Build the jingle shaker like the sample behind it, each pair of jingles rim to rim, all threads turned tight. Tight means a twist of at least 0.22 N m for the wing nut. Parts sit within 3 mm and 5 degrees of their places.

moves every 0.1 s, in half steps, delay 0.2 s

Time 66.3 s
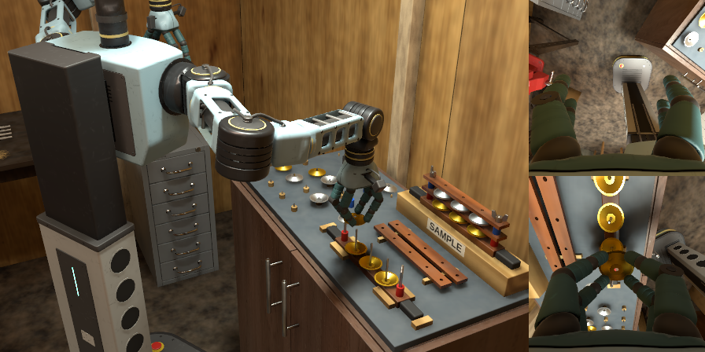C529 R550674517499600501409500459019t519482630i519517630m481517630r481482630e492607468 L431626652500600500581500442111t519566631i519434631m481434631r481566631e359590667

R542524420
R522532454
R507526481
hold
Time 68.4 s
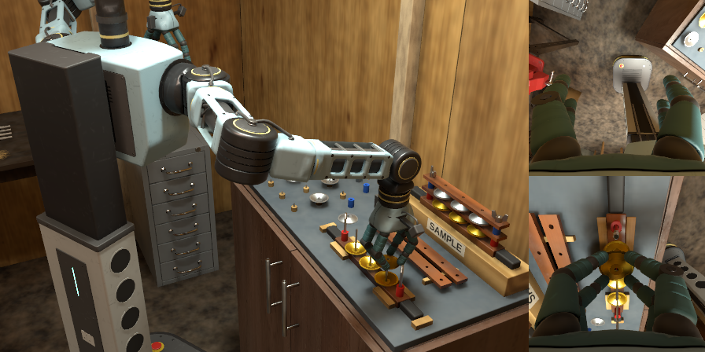C529 R563684495500600500409500459019t519482630i519517630m481517630r481482630e493609468 L431626652500600500581500442111t519566631i519434631m481434631r481566631e359590667

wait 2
R496510499
R496522499
R498536499e508512502 Le500498500
R498542499e511518505
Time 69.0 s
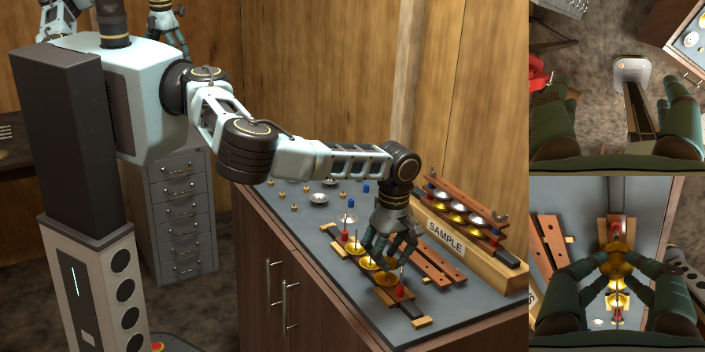C529 R563685495500600500409500459019t519482630i519517630m481517630r481482630e494609468 L431626652500600500581500442111t519566631i519434631m481434631r481566631e359590667

R498538499
R496526499
R496514499
hold
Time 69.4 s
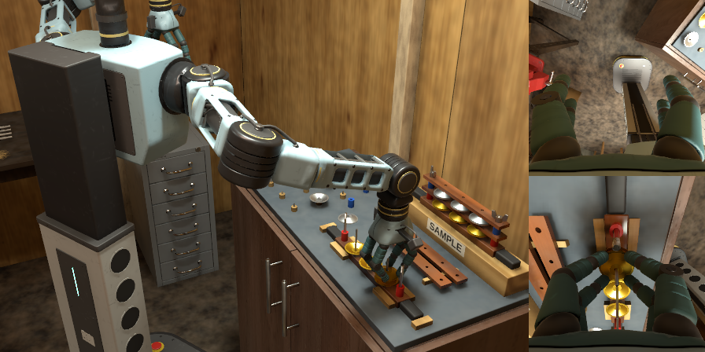C529 R563693495500600500409500459018t519482630i519517630m481517630r481482630e496611469 L432626652500600500581500442111t519566631i519434631m481434631r481566631e359590667

hold
hold
Rt500505498i500491497m500492497r500509497
Rt500499500i500499499m500499499r500502499
Rt500492501i500508501m500508501r500493501
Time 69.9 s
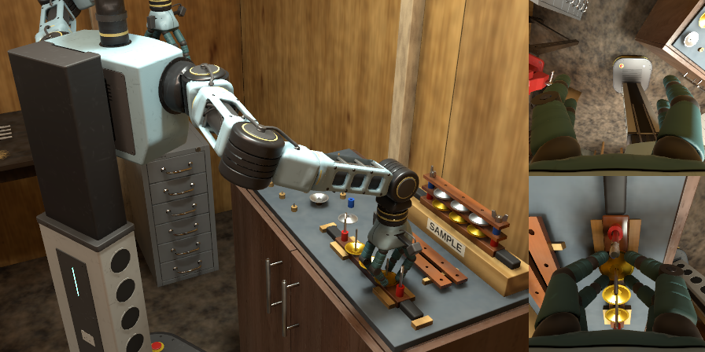C529 R562694495500600500409500459018t519482630i519517630m481517630r481482630e496612469 L431626652500600500581500442111t519566631i519434631m481434631r481566631e359590667

Rt499490501i500511501m500510501r500491501
Rt499491501i500512501m500511501r500490501
Ri500507500m500506500r500494500
Ri500503500
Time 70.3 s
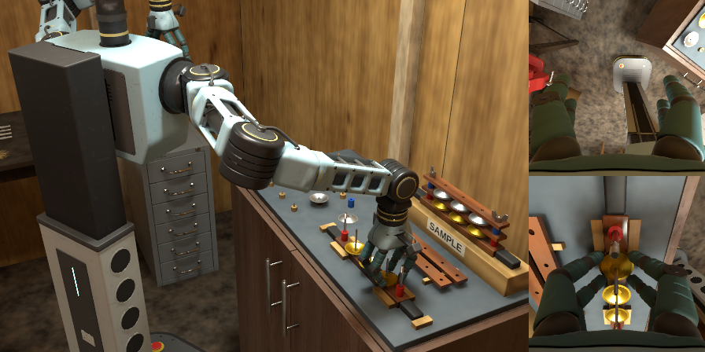C529 R562694495500600500409500459033t519475631i519524631m481524631r481476631e496612469 L431626652500600500581500442111t519566631i519434631m481434631r481566631e359590667

hold
R498488499
R498470499
R498440501
R498404501e482482491
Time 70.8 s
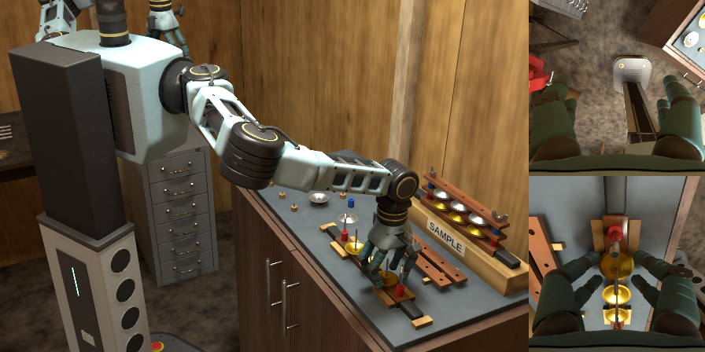C529 R563693495500600500409500459041t518472631i519529631m481528631r481472631e495611469 L432626652500600500581500442111t519566631i519434631m481434631r481566631e359590667

R492394523i500499500e486486492
R483412566
R475446605
R470478631
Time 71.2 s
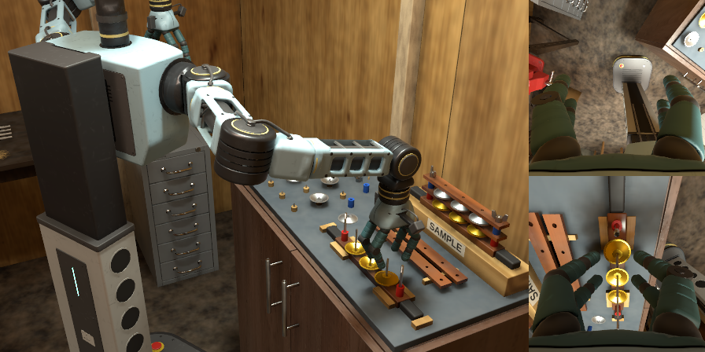C529 R562678497501600500409501459040t518472631i519528631m481528631r481472631e493608468 L431626652500600500581500442111t519566631i519434631m481434631r481566631e359590667

R467496642e556502523
R465504648e569508530
R465506648e578510541
R465506648e586506551
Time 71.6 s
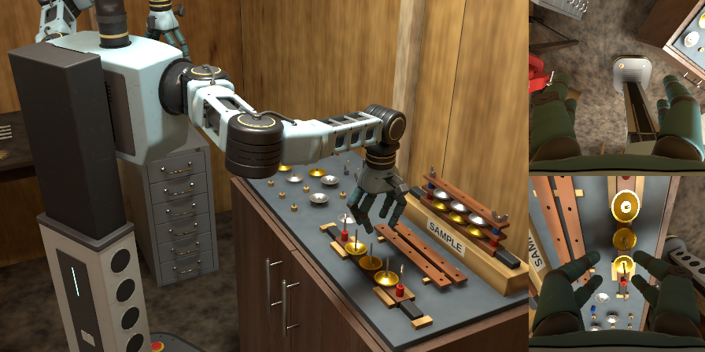C529 R557674520500600500409500459040t518472631i519528631m481528631r481472631e501608472 L431626652500600500581500442111t519566631i519434631m481434631r481566631e359590667

R463506648e591506563
R463506648
R465506648
R465506648
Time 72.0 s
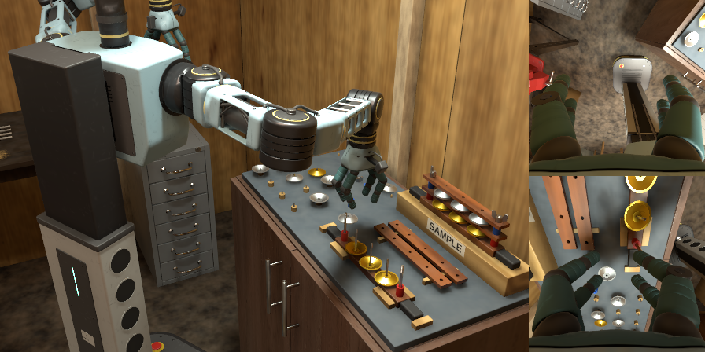C529 R552675546500600499409500459040t518472631i519528631m481528631r481472631e517609482 L431626652500600500581500442111t519566631i519434631m481434631r481566631e359590667

R465508648
R463508648
R463506648
R465504650e551502637
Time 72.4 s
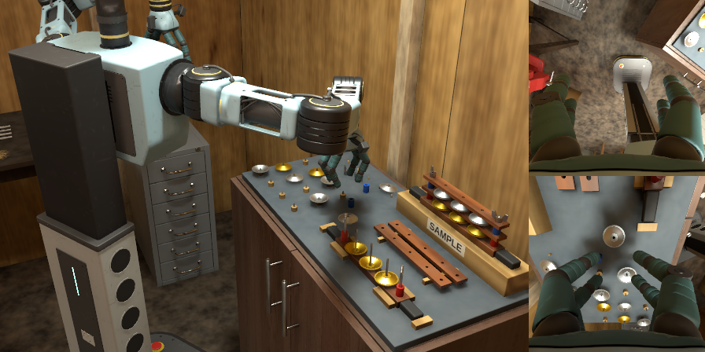C529 R547676569500600499409500459040t518472631i519528631m481528631r481472631e529610496 L431626652500600500581500442111t519566631i519434631m481434631r481566631e359590667

R465506650e537500644
R465506648
R468520638
R470546622
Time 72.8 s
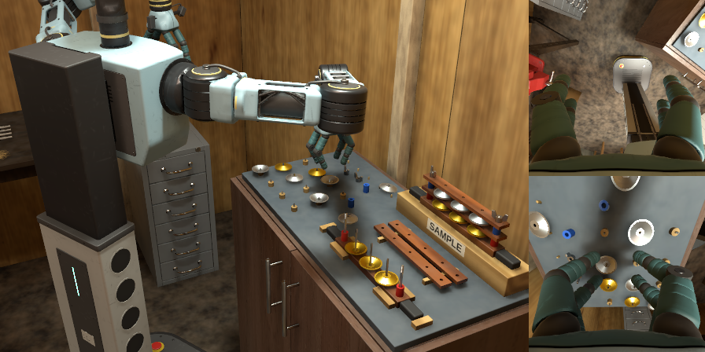C529 R541678596500600499409499459040t518472631i519528631m481528631r481471631e539611520 L431626652500600500581500442111t519566631i519434631m481434631r481566631e359590667

R478562591
R486564554
R494546523
R498526506
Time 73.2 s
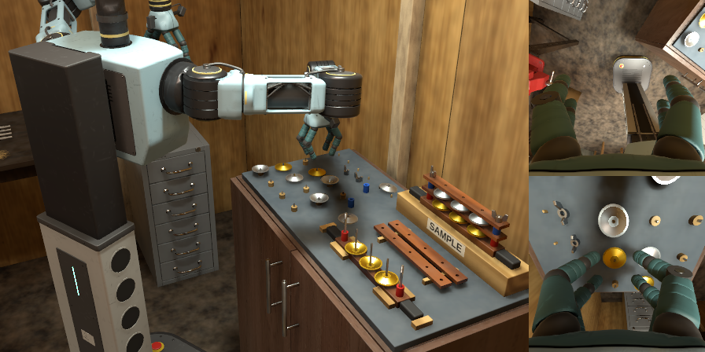C529 R536686619500600499409499459040t518472631i519528631m481528631r481471631e539615546 L431626653500600500581500442111t519566631i519434631m481434631r481566631e359590667

hold
hold
hold
R499518498
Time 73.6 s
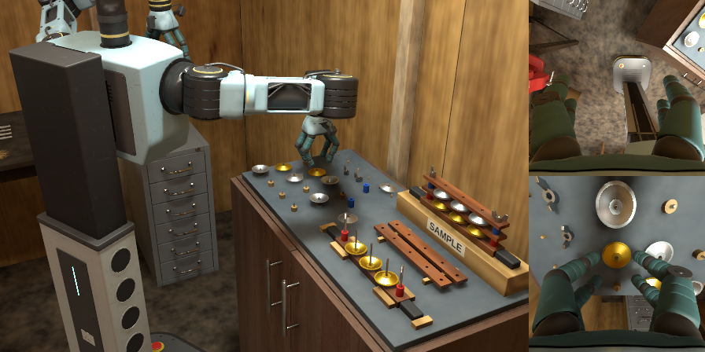C529 R536690621500600500409500459040t518472631i519528631m481528631r481471631e539616547 L431626652500600500581500442111t519566631i519434631m481434631r481566631e359590667

R499536498
R499546498
R501542498
R500526500
